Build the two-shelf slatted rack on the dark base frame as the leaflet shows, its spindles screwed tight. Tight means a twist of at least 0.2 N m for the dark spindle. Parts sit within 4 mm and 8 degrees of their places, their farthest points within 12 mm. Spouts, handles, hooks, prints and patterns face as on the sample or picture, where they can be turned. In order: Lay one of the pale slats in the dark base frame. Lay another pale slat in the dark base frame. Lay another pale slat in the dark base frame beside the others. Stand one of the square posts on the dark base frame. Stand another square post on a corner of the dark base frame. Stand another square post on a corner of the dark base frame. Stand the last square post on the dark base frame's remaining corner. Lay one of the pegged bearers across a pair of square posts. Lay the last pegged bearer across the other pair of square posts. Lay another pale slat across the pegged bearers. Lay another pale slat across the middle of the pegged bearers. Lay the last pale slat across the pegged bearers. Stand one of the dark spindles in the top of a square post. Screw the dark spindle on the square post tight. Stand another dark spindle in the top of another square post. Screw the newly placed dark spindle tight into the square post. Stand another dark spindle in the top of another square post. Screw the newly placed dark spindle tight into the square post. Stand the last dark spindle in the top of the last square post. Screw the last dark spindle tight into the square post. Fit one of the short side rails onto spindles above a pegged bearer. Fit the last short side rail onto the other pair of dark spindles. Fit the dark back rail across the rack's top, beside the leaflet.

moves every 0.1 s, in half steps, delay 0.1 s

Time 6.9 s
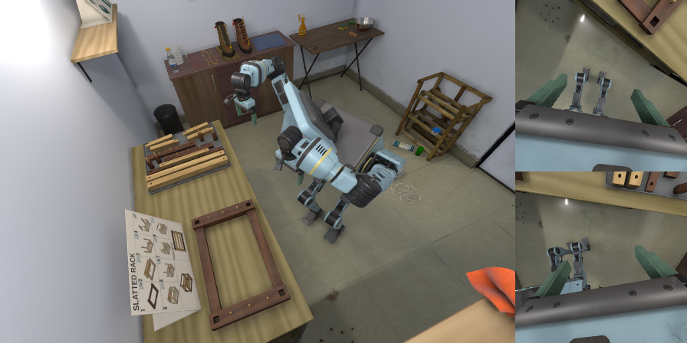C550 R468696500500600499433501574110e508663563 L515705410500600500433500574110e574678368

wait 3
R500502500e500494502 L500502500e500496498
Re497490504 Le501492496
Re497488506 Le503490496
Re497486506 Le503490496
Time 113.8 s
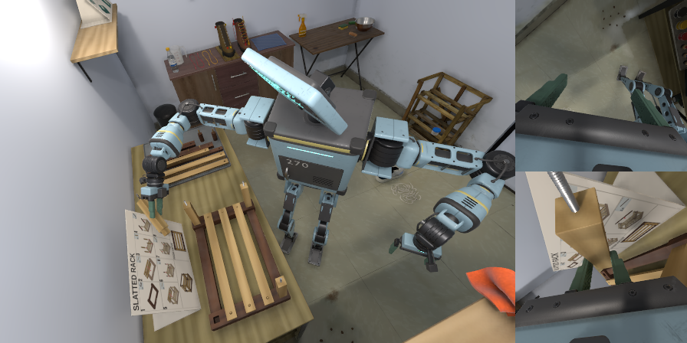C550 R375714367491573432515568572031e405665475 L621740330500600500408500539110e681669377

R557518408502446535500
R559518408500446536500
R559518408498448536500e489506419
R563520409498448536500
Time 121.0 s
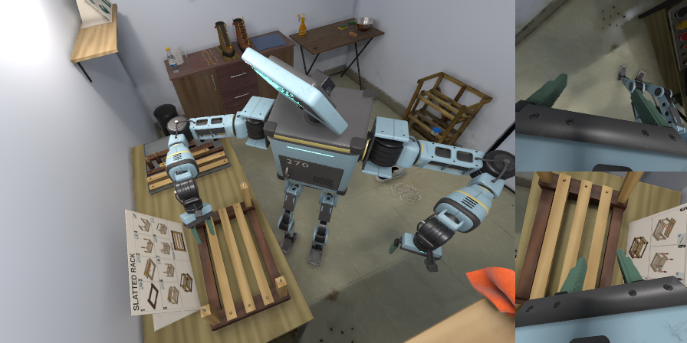C550 R428719351517585450428476435051e401665450 L621740330500600500408500539110e681669377

R472522633513468520500
R471524631513468520500
R467524630513468520500
R463526630513466518500e541502608
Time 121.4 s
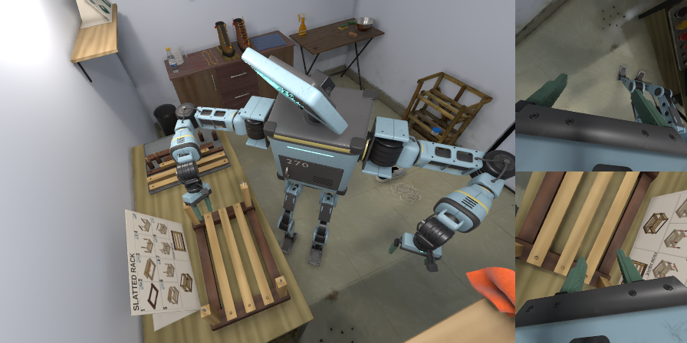C550 R422723380513591461449473418051e405665474 L621740330500600500408500539110e681669377

R461528629514466516504e549504597
R458530625512466514500e554500592
R456532625514466514500e556494582
R452532624514466514500e556490570
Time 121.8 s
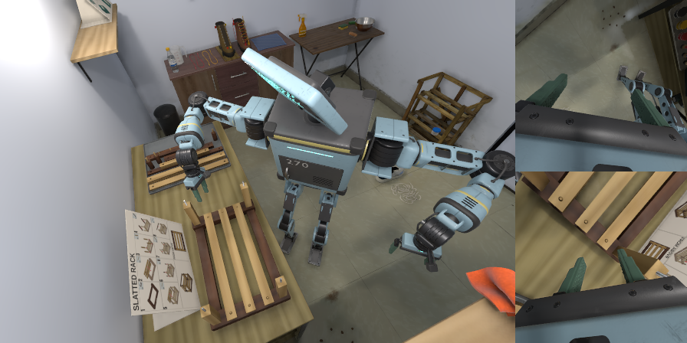C550 R413729408510596472475476406055e416665496 L621739330500600500408500539110e681669377

R448534621514466514500e555488562
R446536621514466512500e551488551
R445538617515466510500e542488539
R441538614515466510500e535488532
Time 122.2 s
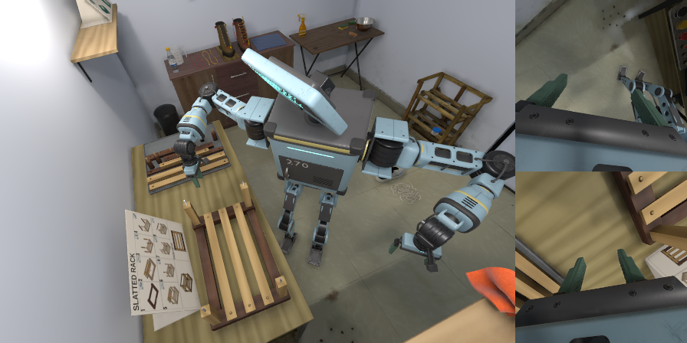C550 R401737438506599486504486401055e430662512 L621740330500600500408500539110e681669377

R439540614515466510500e529490523
R442536606513468508500e520492515
R448534595513472506500e513494510
R460524571509478506500e507496505
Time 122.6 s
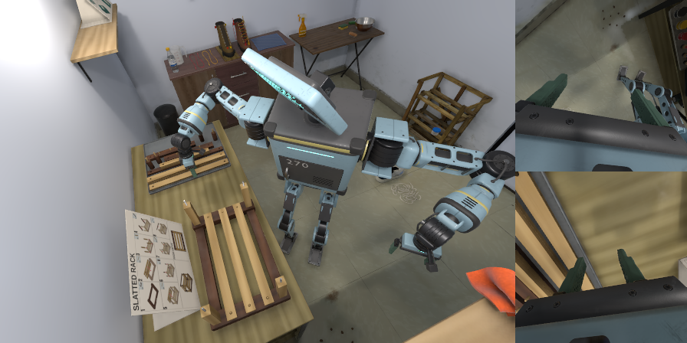C550 R390744459502600495526495403055e434661515 L621739330500600500408500539110e681669377

R472518548507484505500e504498503
R486508524
hold
R500500500
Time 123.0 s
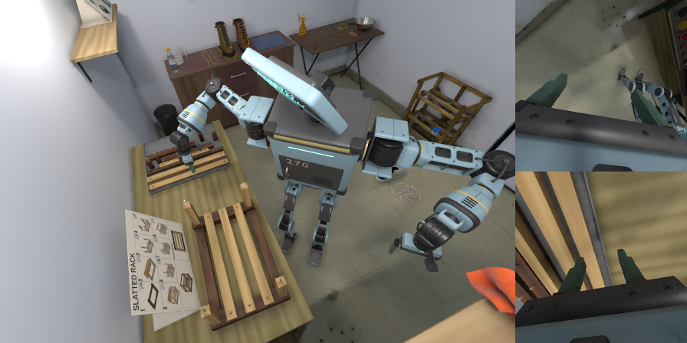C550 R385747468500600500535500406055e435660516 L621740330500600500408500539110e681669377

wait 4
R498498498
hold
hold
hold
B498498500
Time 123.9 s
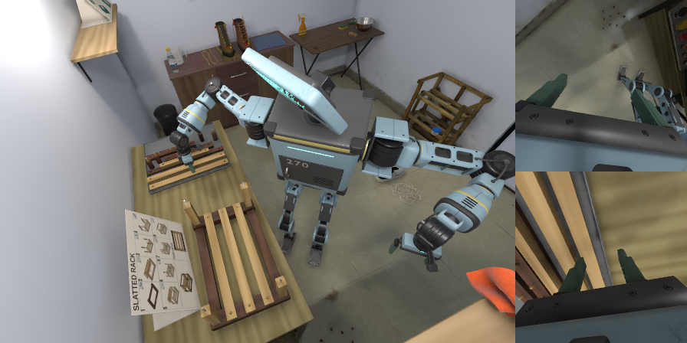C550 R385747467500600500535500406055e435660516 L621740330500600500408500539110e681669377

B494494500
B488488500
B481482500
B476476500
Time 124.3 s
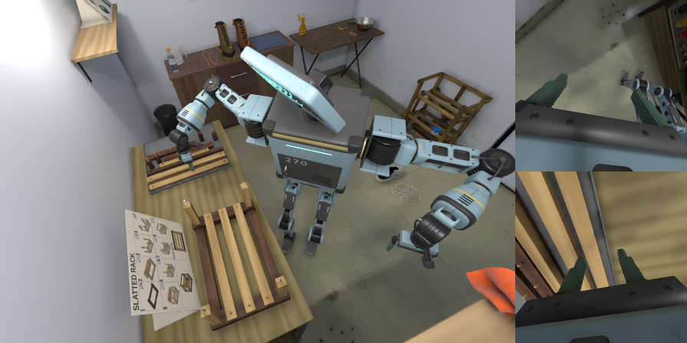C550 R383747472500600500535500406055e434660519 L619740334500600501408499539110e679669380

B471471501
B468468501
B466466501
B465466500
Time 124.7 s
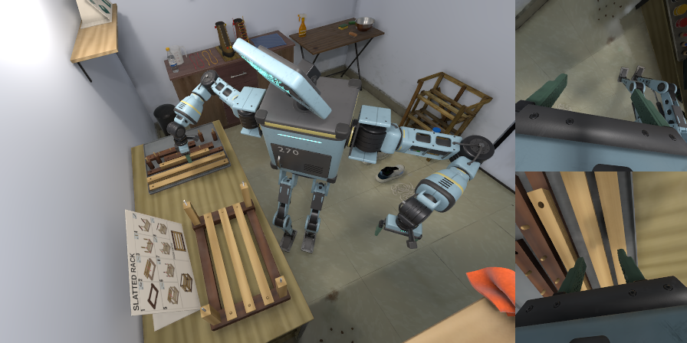C550 R376747488500600500535500406055e427660535 L613740352500600500408500538110e673669396

B465466500
B467468500
B469470501
B473474501
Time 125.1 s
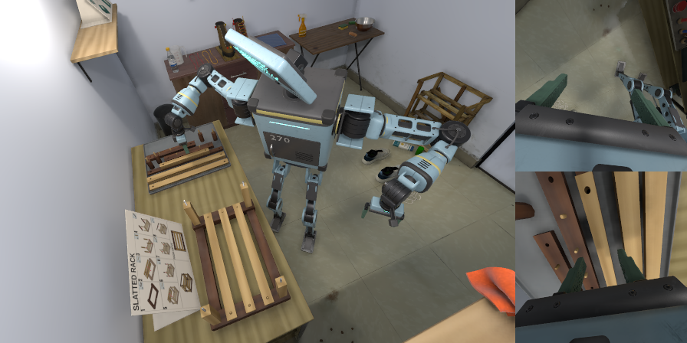C550 R368747508500600500535500406055e419660554 L605739371500600500408500538110e665669416

B479478500
B484484500
B490490500
hold
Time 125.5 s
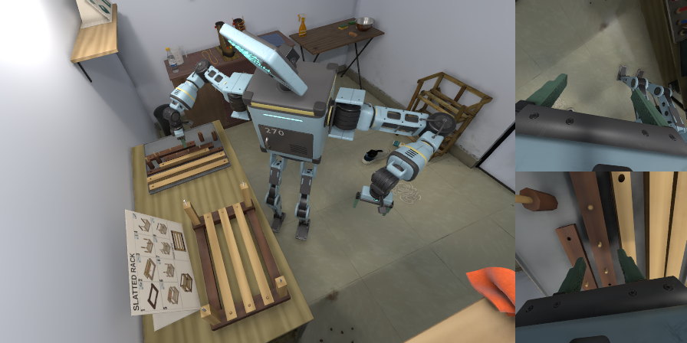C550 R363747520500600500535500406055e413660568 L600739384500600500408500538110e659669430

hold
hold
hold
hold
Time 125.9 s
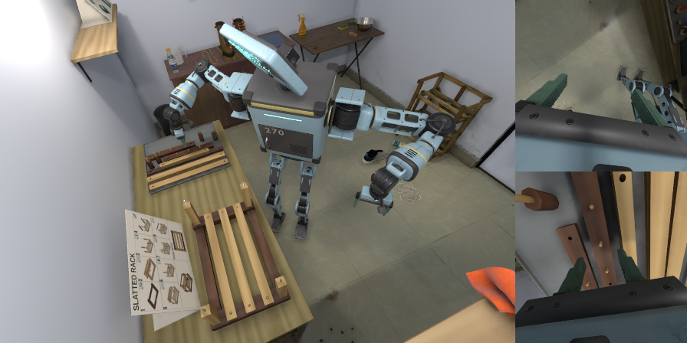C550 R363747519500600500535500406055e413660568 L600740383500600500408500538110e659669430

hold
hold
hold
R502522500
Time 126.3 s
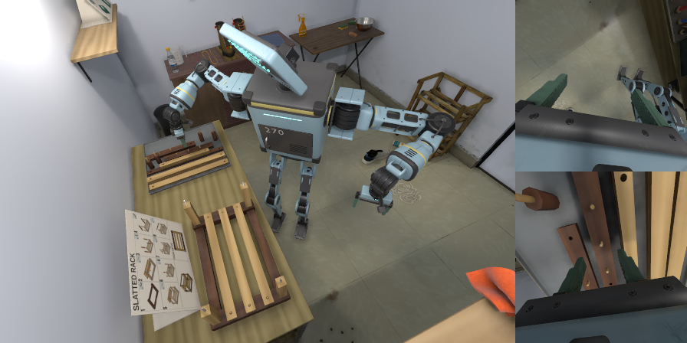C550 R363747519500600500535500406055e413660568 L600740383500600500408500538110e659669430

R504546501502502500500
R504550501
R502538500
R502522500
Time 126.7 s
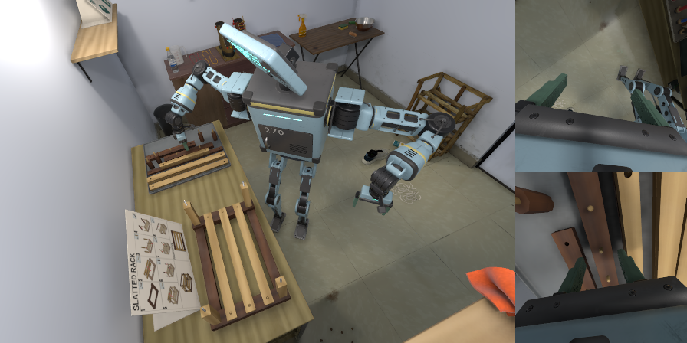C550 R364755520500600501534501406055e411661566 L600740383500600500408500538110e659669430

hold
hold
hold
R498514500e496510497
R498532500e491514492
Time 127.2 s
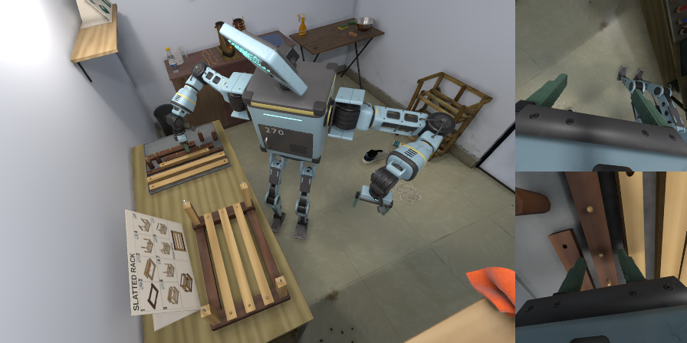C550 R364757520500600501534501406055e410662566 L600740383500600500408500538110e659669430

R500542500e486514488
R500542498500500500494e486512488
R500534500
R500524500
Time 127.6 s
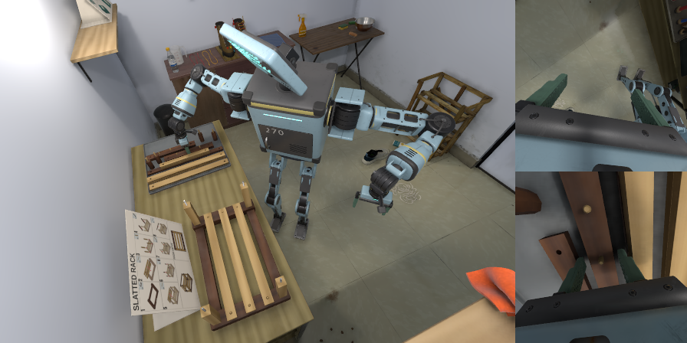C550 R364765520500600501534501406050e407665563 L600740383500600500408500538110e659669430

R500512500
hold
hold
R502500500500500500460
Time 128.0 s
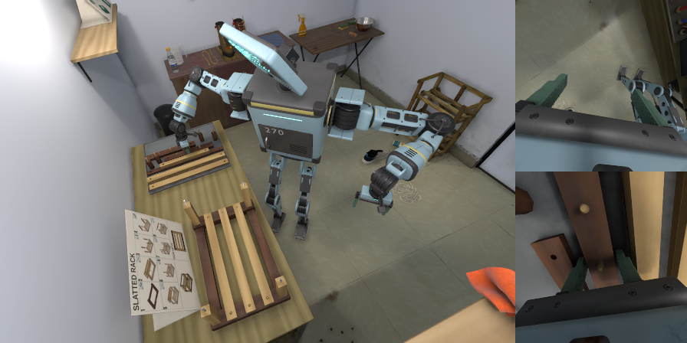C550 R364769520500600501534501406049e406665562 L600740383500600500408500538110e659669430

R502500500500500500460
R500500500500500500460
R500500500500500500490
R500500500500500500490
R500500500500500500490
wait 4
R500468498
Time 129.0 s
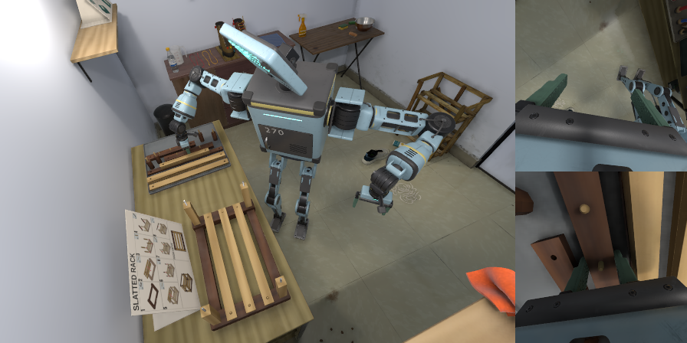C550 R364769520500600501534501406042e406665562 L600740383500600500408500538110e659669430

R502436488
R511418457e514486512
R518414424
R522414404
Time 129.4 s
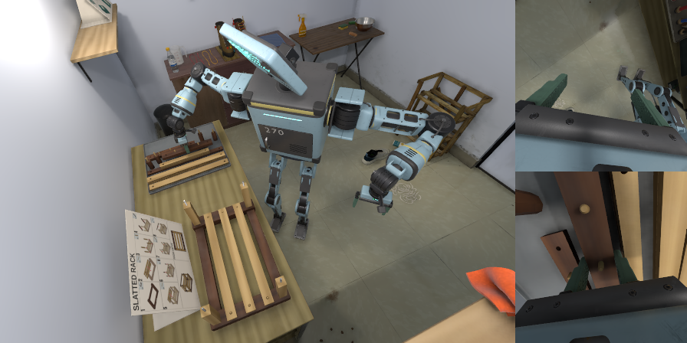C550 R365757515500600501534501406042e408663564 L600740383500600500408500538110e659669430

R524416399500500500500
R529420397e467506468
R533422396e460512459
R535424394e454508448
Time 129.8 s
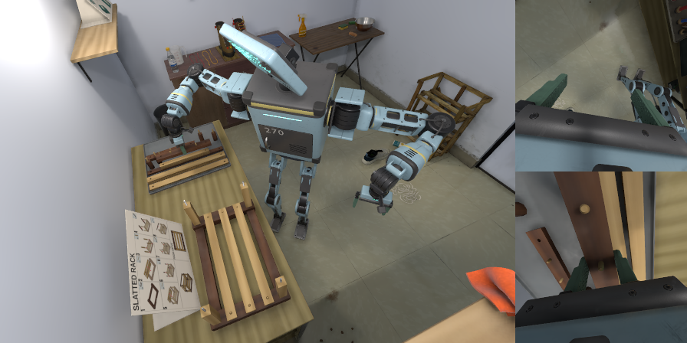C550 R371737491500600501534501406042e401662557 L600739383500600500408500538110e659669430

R539428395500500500500e450506435
R543430394e448506423
R549434395
R554438393
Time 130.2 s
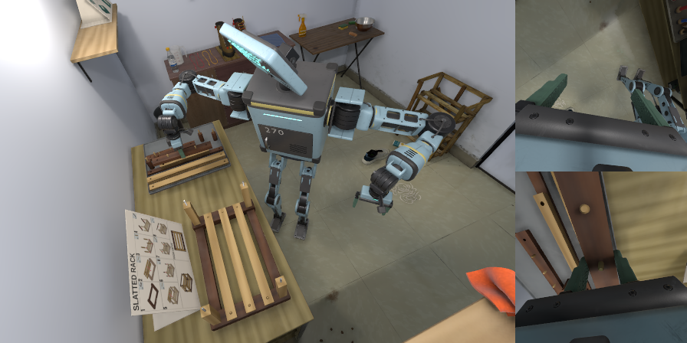C550 R379723470500600501534501406042e392663546 L600740383500600500408500538110e659669430

R558442394500502502500
R564448395
R570454394
R574458394498500500500e480486373
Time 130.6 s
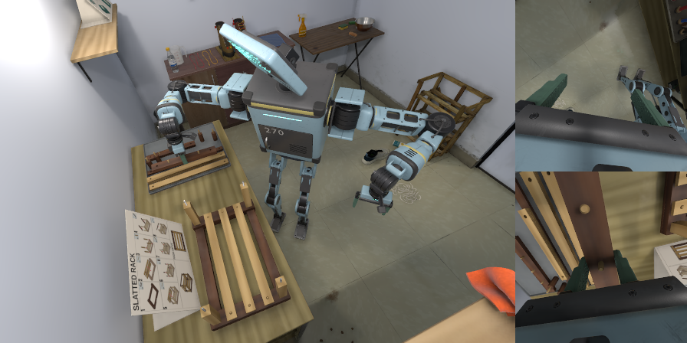C550 R391711447499600501533501406042e382663523 L600740383500600500408500538110e659669430

R577464397
R581468400
R587474401
R591478401
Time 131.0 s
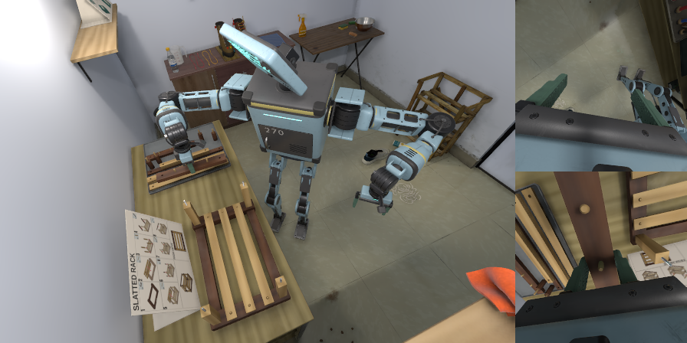C550 R408703424499600501533501406042e379660494 L600740383500600500408500538110e659669430

R592486405498500500500e536482378
R582506420
R565524438498502500500
R539542462500502498500
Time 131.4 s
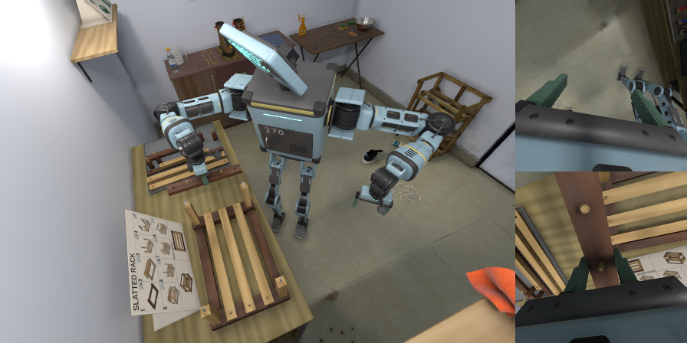C550 R429701403499600500532501405042e388658464 L600740383500600500408500538110e659669430

R515544484
R503528496
hold
hold
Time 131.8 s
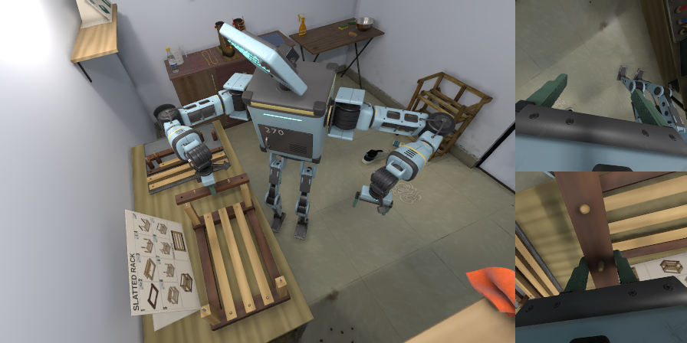C550 R432709399500600501532501405042e389661462 L600740383500600500408500538110e659669430

hold
R498506502
R498512502500500498500
R500514502
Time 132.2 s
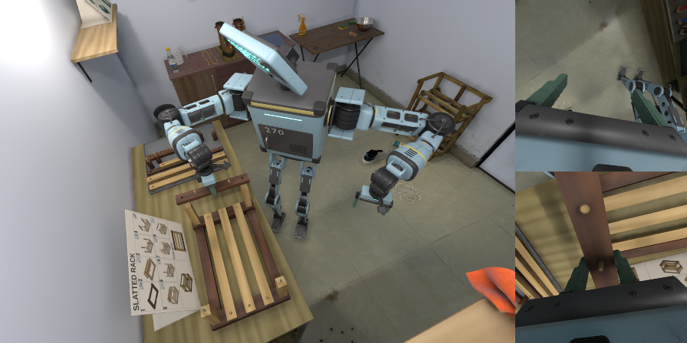C550 R432709399500600501532501405042e389662462 L600740383500600500408500538110e659669430

R500512500
R500514500
R500516500
hold
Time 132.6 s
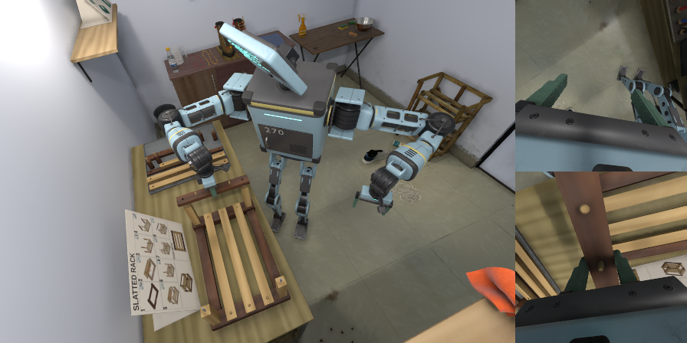C550 R432712399501600501532500405042e389663463 L600740383500600500408500538110e659669430

hold
hold
R500510500
R500518500
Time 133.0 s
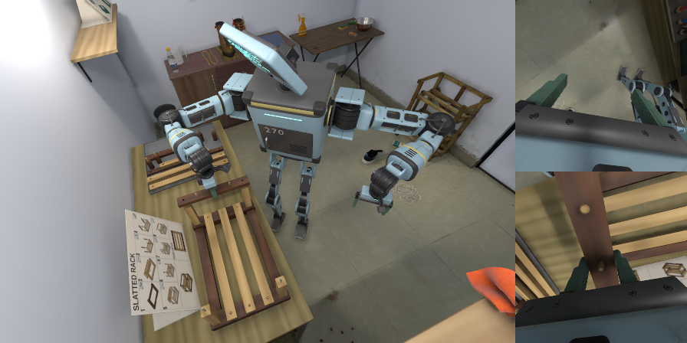C550 R432714399501600501532500405042e389664463 L600740383500600500408500538110e659669430

R500522500
R500522498
R500522498
R500518500e500502500
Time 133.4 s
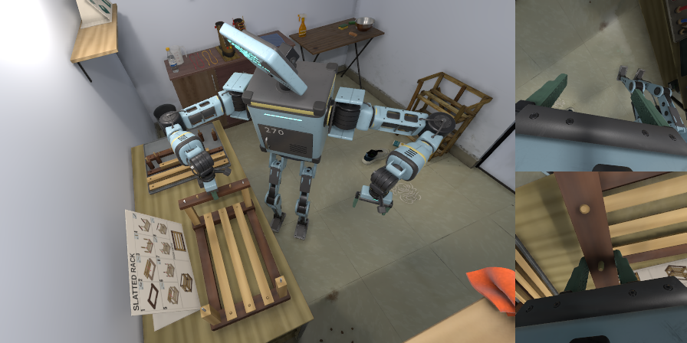C550 R432719399501600501532500405042e389667463 L600740383500600500408500538110e659669430

R500510500
hold
hold
R500506500500500500510
R500504500500500500517
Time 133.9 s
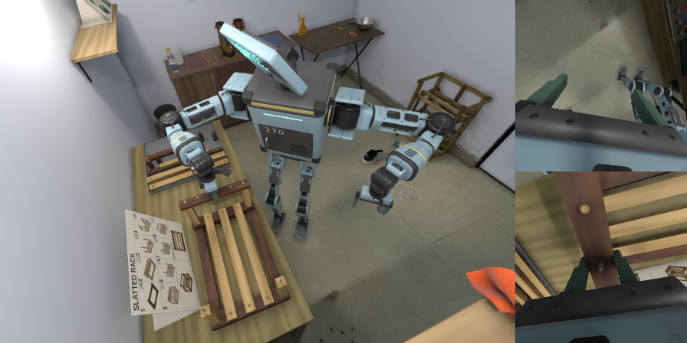C550 R432719399501600500532500405042e389666463 L600740383500600500408500538110e659669430

R500502500
hold
hold
R500494500
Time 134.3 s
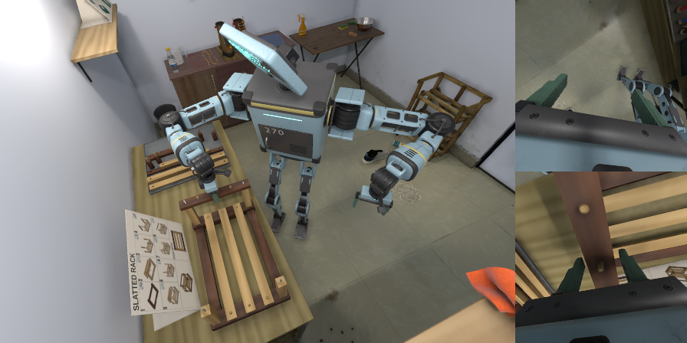C550 R432720399501600500532500405059e389666463 L600740383500600500408500538110e659669430

R498468500
R495440503500502500500
R481424515500512500500
R463430530500524500500
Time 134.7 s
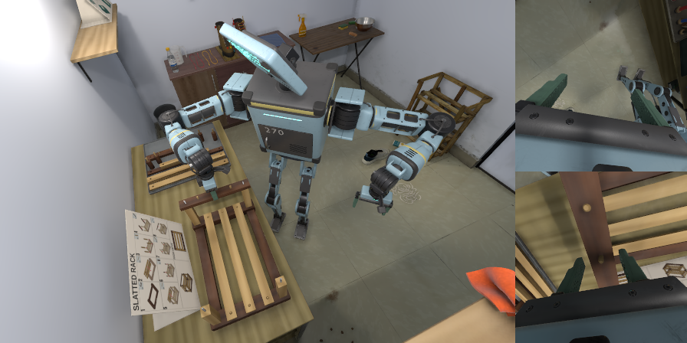C550 R431711400501600500530500405059e388662464 L600740383500600500408500538110e659669430

R435458552500542500500e470480570
R414490571500556500500e464494598
R402508581502564500500e466506612
R404512582502564500500e476510612
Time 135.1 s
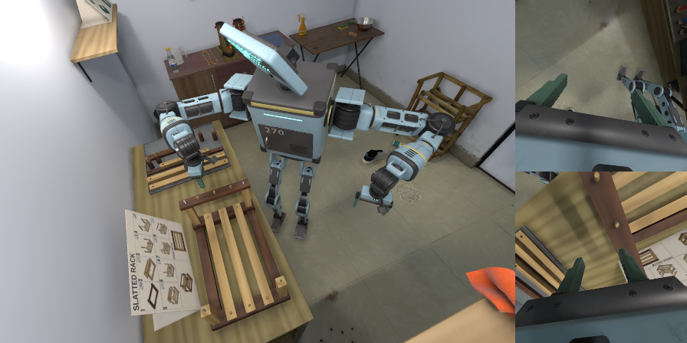C550 R419703410501600500502500400059e383659478 L600740383500600500408500538110e659669430

R406514582500564500500e486508611
R408518582500564500500
R409524585502566500500
R413524585502566500500
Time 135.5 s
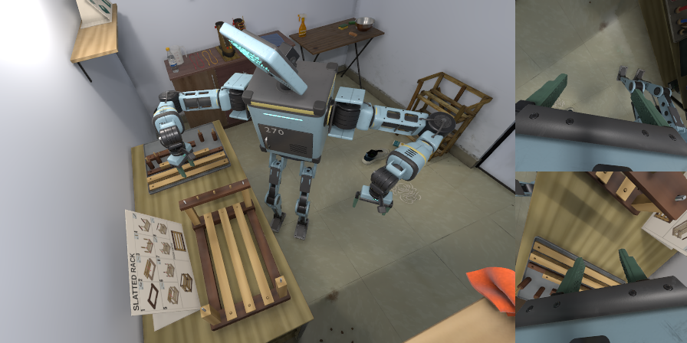C550 R398706428501600500455500411059e379662502 L600740383500600500408500538110e659669430

R417526586500564500500
R419532586500564500500
R421534589500564502500
R425538589502564502500
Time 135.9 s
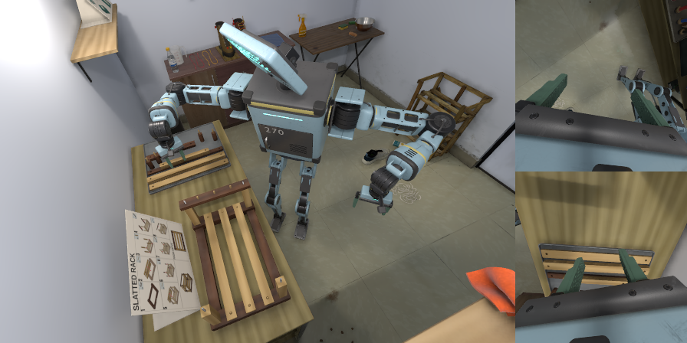C550 R380712447501600500418501443059e382663524 L600740383500600500408500538110e659669430

R429542590502564500500e527504571
R431544590500564500500e530508566
R432546592500564500500
R436548595500564500500
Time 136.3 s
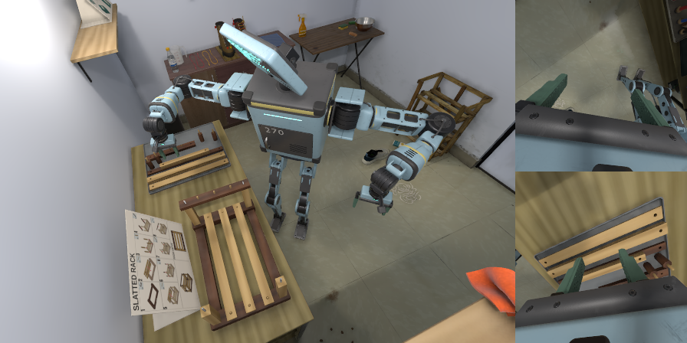C550 R364721467501600500401501488059e389664540 L600740383500600500408500538110e659669430

R438554595500564500500
R442556594500564502500
R446560595500564502500
R448562597500564500500e515504521
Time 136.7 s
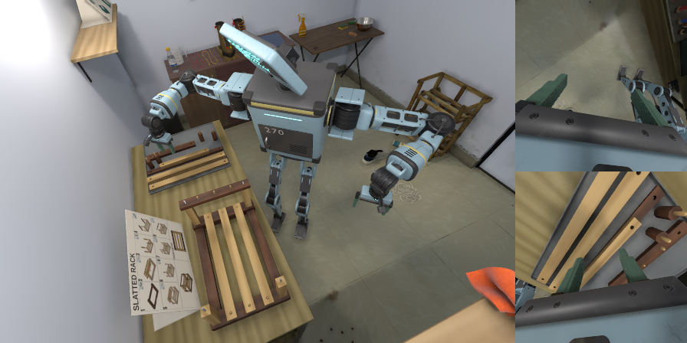C550 R349734491500600500409500542059e396663551 L600740383500600500408500538110e659669430

R450566599502564500500e510510514
R452568598502564502500
R457564590500560502500
R462558583500554500500
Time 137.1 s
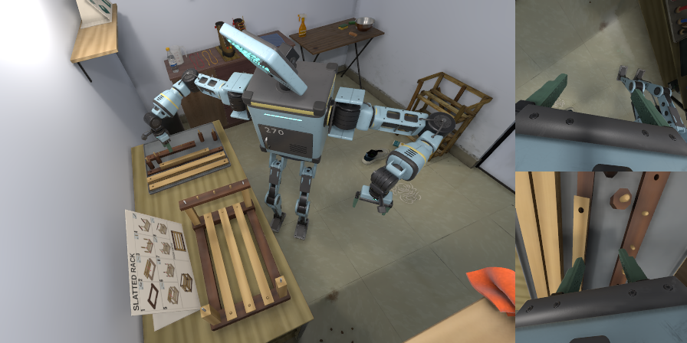C550 R340747510500600500435500576059e397664553 L600739383500600500408500538110e659669430

R470542562500540502500
R479530541502528502500
R491516521500514500500
R497504506500504500500
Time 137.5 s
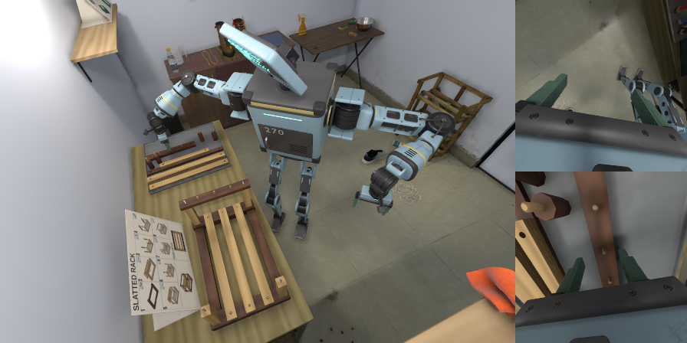C550 R333757524499600500463499593059e396666551 L600740383500600500408500538110e659669430

hold
hold
hold
hold
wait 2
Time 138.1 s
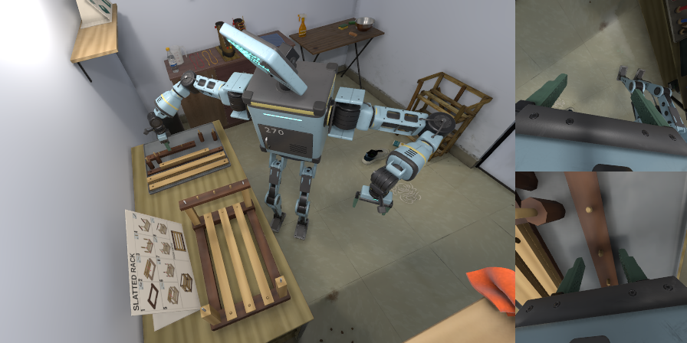C550 R333757525499600501464499593059e396666551 L600740383500600500408500538110e659669430

hold
R502516500
R502532498
R500542498
R500544498500500500490
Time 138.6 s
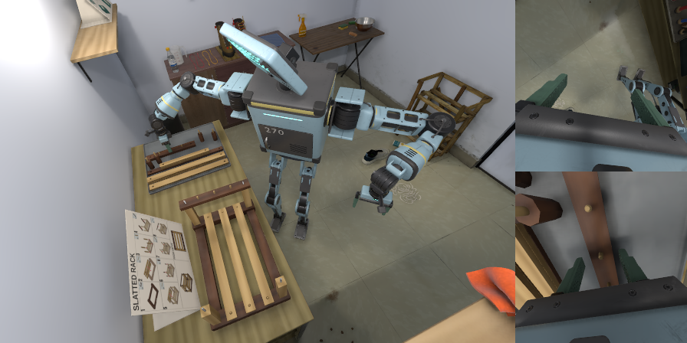C550 R333762525499600501464499593059e395666550 L600740383500600500408500538110e659669430

R500536500
R500524500
hold
R500502500
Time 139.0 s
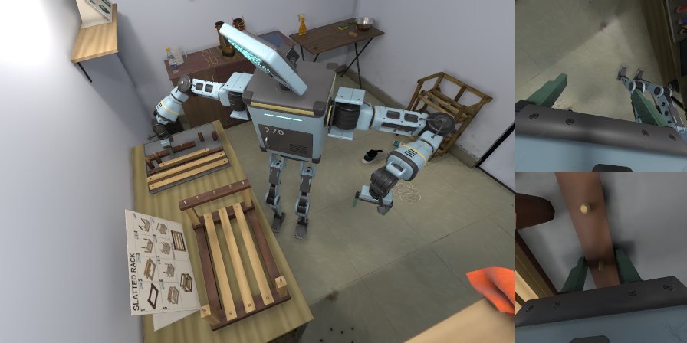C550 R333768525499600501464499593049e392668545 L600740383500600500408500538110e659669430

hold
R500500500500500500460
R500500500500500500460
R500500500500500500460
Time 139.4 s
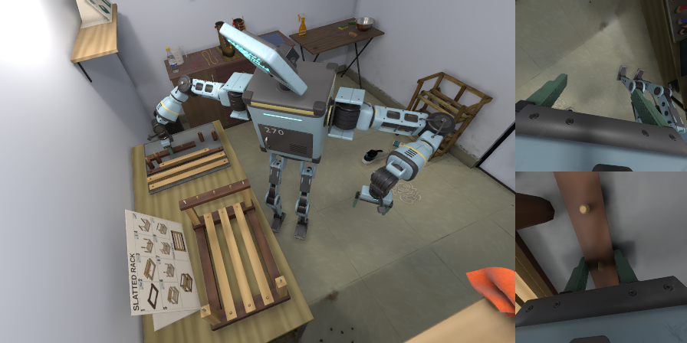C550 R333768525499600501464499593042e392668545 L600740383500600500408500538110e659669430

R500500500500500500490
R500500500500500500490
R500500500500500500490
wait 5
R500470500e511502520
R500436500
R505402497
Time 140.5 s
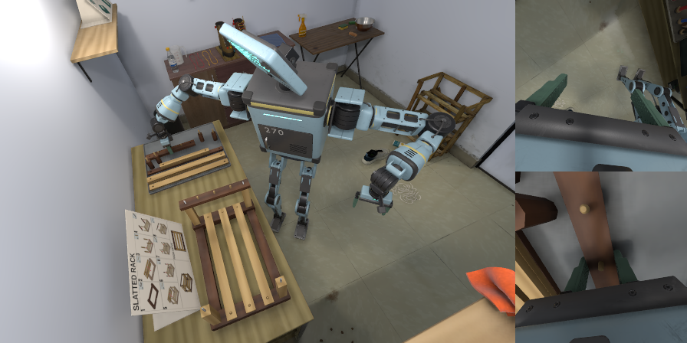C550 R333764525499600501464499593042e393668547 L600739383500600500408500538110e659669430

R510384487
R522384465500502500500
R536398441500504500500e521482524
R552422417500506500500e509490509
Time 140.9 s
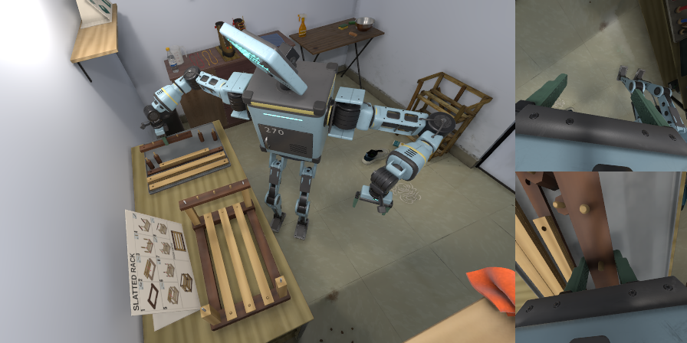C550 R338738517499600501466499594042e401662557 L600740383500600500408500538110e659669430

R562444403500506500500e498494498
R566460395500506498500e488496486
R566466393500506498500e479500476
R568468391500506500500e475504470
